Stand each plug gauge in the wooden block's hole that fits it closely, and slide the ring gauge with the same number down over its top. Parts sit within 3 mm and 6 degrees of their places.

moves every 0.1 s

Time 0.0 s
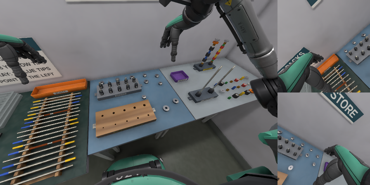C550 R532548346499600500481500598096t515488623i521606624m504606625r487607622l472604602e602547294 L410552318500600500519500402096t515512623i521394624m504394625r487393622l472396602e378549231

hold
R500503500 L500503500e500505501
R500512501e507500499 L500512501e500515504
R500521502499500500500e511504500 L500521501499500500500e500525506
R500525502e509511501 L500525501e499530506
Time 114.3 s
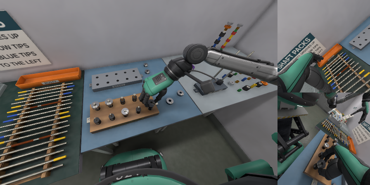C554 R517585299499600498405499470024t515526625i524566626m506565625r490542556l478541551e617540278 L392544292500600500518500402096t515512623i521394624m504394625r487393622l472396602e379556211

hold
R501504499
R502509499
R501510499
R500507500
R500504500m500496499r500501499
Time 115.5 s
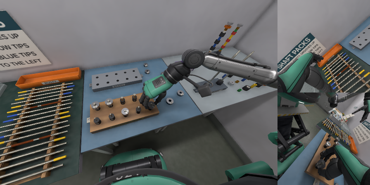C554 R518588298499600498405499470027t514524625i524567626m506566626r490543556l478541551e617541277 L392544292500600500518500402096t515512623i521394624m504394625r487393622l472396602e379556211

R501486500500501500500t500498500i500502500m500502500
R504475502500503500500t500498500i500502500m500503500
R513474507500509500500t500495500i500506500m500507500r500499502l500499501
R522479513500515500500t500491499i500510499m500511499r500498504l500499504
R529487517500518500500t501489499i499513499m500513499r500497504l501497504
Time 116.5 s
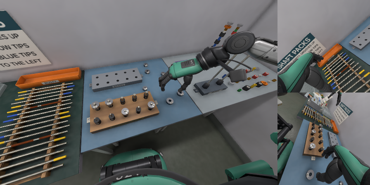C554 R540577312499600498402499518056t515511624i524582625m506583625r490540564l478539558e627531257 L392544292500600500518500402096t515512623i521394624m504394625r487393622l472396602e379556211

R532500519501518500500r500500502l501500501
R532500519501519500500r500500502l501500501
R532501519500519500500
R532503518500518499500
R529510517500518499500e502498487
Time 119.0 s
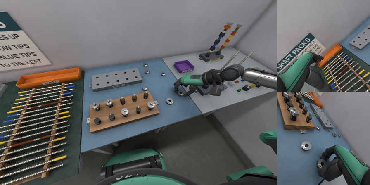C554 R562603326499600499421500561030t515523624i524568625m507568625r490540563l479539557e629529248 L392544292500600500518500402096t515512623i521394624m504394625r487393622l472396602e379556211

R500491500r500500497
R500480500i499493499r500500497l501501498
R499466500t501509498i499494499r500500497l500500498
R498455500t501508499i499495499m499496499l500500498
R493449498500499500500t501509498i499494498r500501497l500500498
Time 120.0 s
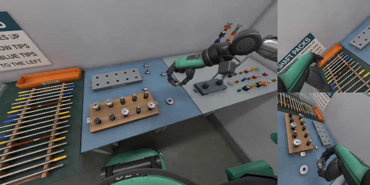C554 R542576320499600498414500551029t515523624i524568625m506567625r490541557l478541551e628530254 L392544292500600500518500402096t515512623i521394624m504394625r487393622l472396602e379556211

R445500486500492501500
R445500485500491500500
R445500485500491500500t500511498r500502499e478514546
R445500486500492501500
R446502486500492501500
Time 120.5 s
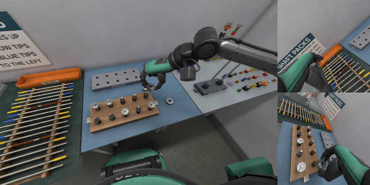C554 R514576313499600498407500538029t515523624i524568625m506567625r490543556l478542551e618537276 L392544292500600500518500402096t515512623i521394624m504394625r487393622l472396602e379556211

R449505487500492501500
R462511490500494500500
R477515494501496500500
R491512497
R498504499500499501500
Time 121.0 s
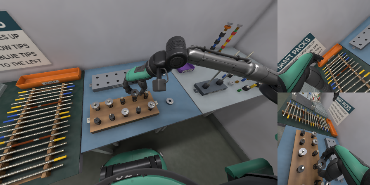C554 R499582309499600498405500530029t515523624i524568625m506567625r490543555l478542551e606544289 L392544292500600500518500402096t515512623i521394624m504394625r487393622l472396602e379556211

hold
hold
R500502501
R500505502
R499508502
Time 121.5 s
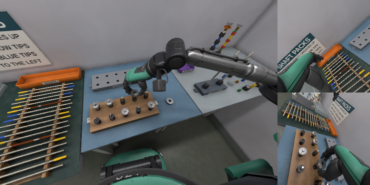C554 R499583309498600498405499530029t515523624i524568625m506567625r490543555l478542551e606544289 L392544292500600500518500402096t515512623i521394624m504394625r487393622l472396602e379556211

R499508502
R499505501
hold
hold
hold
R501505499
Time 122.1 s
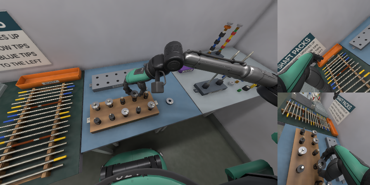C554 R499585310498600498405499530029t515523624i524568625m506567625r490543555l478542551e606545289 L392544292500600500518500402096t515512623i521394624m504394625r487393622l472396602e379556211

R501509499
R501510499
R500507500e501499500
R500504500
hold
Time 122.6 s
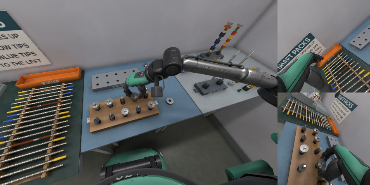C554 R499589309498600498404499530029t515523624i524568625m506567625r490543555l478542551e606546289 L392544292500600500518500402096t515512623i521394624m504394625r487393622l472396602e379556211

hold
hold
Rt500506499i500497499m500498499
Rt500501500i500499500m500499500
R500498499t500499500i500501500m500501500
R500496500t500499500i500502500m500502500
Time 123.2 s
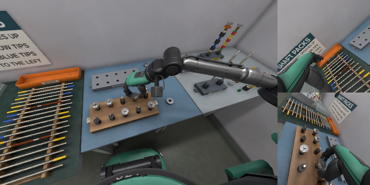C554 R499589309498600498405499530032t515521624i524568625m506568625r490543555l478542551e606545289 L392544292500600500518500402096t515512623i521394624m504394625r487393622l472396602e379556211

R501486501t500498500i500502500m500502500
R502476505t500497500i500503500m500503500
R506473518t500492500i500509500m500510500r500498504l500500502
R511478533t500491500i500511500m500512500l500499503
R515487544t500494500r500498507l501498506
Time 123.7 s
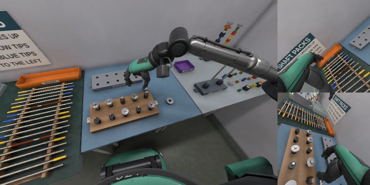C554 R502578319498600498404499530052t515513624i524580625m507580625r490541559l478541553e606542290 L392544292500600500518500402096t515512623i521394624m504394625r487393622l472396602e379556211

R517494548r500500504
R517499549r500500504l500500503
R517500549501500499500l500500502
R516500549r500500502e491498508
R517499549e489497510
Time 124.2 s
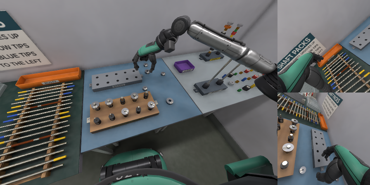C554 R511577345499600498404499529055t515512624i524581625m507582625r490541565l479540558e603542292 L392544292500600500518500402096t515512623i521394624m504394625r487393622l472396602e379556211

R517500548r500499501l500500501e486500511
R516503547e484502512
R515511544r500499501e483503511
R513523538
R508535523
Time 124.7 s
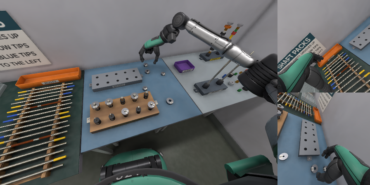C554 R517582366499600498404499529055t515512624i524581625m507582625r490540566l478540559e595543298 L392544292500600500519500402096t515512623i521394624m504394625r487393622l472396602e379556211

R504543508
R501538501
R500528499
R500515499
hold
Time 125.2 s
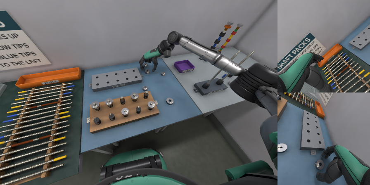C554 R518599368499600499404499530055t515512624i524581625m507582625r490540566l478540559e593550298 L392544292500600500518500402096t515512623i521394624m504394625r487393622l472396602e379556211

hold
hold
R499507500t500506500i500494500m500494500
R499514500t500512500i500489500m500489500
R500512500t500512500i500488500m500488500
Rt500511500i500488500m500488500
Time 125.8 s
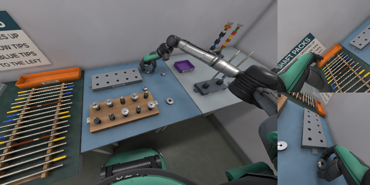C554 R518602368499600499405499530036t515521624i524571625m507572625r490540566l478540559e592551297 L392544292500600500518500402096t515512623i521394624m504394625r487393622l472396602e379556211

Rt500510500i500489500m500488500
Rt500501500i499499500m500499500
Rt501504499i499499499m500499499
Rt502510497i499498498m499498497r500500497l501500498
Rt502512497i499495499m499496498
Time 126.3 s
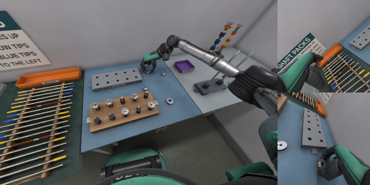C554 R518602368499600499405499530029t515523625i524568625m506568625r490540565l479540559e592551297 L392544292500600500518500402096t515512623i521394624m504394625r487393622l472396602e379556211

R499498500m500495498r500500497l501500497
R499491499t501511498i499493499m500494499r500500497
R499482500l500500498e503490501
R500468500r500500497l500500498
R500457499
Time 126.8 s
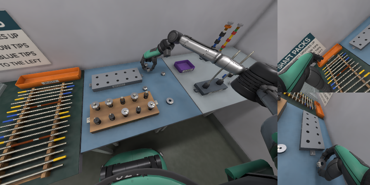C554 R518596368499600499405499530028t515524624i524567626m506567625r491540561l479540555e593548298 L392544292500600500518500402096t515512623i521394624m504394625r487393622l472396602e379556211

R498450496r500500497l500501498
R495452490
R487465476t500512497r499501498l500501498
R480481462e513492493
R476493454
